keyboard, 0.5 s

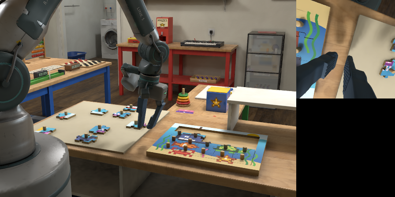R -20 396 1095, -14 99 7, -90 -16 40, 19. Base. Camera 461, 0 27 96, 100 0 0

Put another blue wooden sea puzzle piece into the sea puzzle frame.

> a138 w4 k1 q1 l1
